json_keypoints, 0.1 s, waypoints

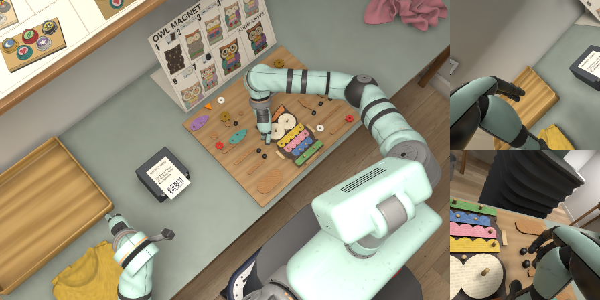R 426 -188 59, -7 -14 -99, -74 67 -4, 29, tips 13 10 91, 13 68 91, 6 36 62. L 401 335 290, 0 0 -100, -100 0 0, 81, tips 13 10 103, 18 -89 104, 3 -90 105. Base. Camera 76 344 1431, 27 -27 -93, -67 -74 2
{"right": {"points": [434.3, -171.8, 178.1, 444.8, -204.6, 60.5, 408.0, -171.7, 58.5], "thumb": [12.6, 10.3, 90.8], "index": [13.0, 68.2, 91.1], "middle": [5.7, 36.4, 61.8]}, "left": {"points": [401.3, 334.7, 410.4, 350.7, 334.7, 290.5, 451.3, 334.7, 290.3], "thumb": [12.7, 10.3, 103.3], "index": [17.8, -89.0, 104.3], "middle": [3.4, -89.5, 105.3]}, "base": [0.0, 0.0, 0.000]}

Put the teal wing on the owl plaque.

{"right": {"points": [453.7, -157.8, 179.0, 458.5, -187.1, 60.2, 434.6, -144.8, 58.8], "thumb": [12.8, 10.2, 90.8], "index": [12.8, 67.6, 90.9], "middle": [5.7, 36.6, 61.0]}, "left": {"points": [400.9, 334.3, 410.4, 350.5, 334.4, 290.5, 451.1, 334.4, 290.4]}, "base": [0.5, 1.1, -0.001]}
